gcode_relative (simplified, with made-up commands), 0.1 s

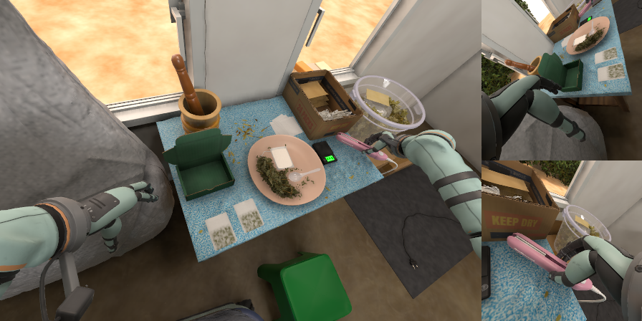R 576 -613 48, 19 18 -97, 70 -72 0, 24, tips 13 22 104, 20 58 105, 5 59 105. L 458 77 161, -4 0 -100, -77 64 3, 81, tips 13 10 103, 18 -89 104, 3 -89 105. Base. Head -17 30. Camera 342 -28 534, 46 -26 -85, -25 -96 15

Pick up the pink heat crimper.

T1 G91 G1 X0.0 Y0.0 Z0.0 A0.0 B0.0 C0.0 S9.7
T1 M100 (thumb) 0.0 2.1 -1.0
T1 M100 (index) 0.2 -2.0 -0.5
T1 M100 (middle) 0.1 -2.0 -1.0
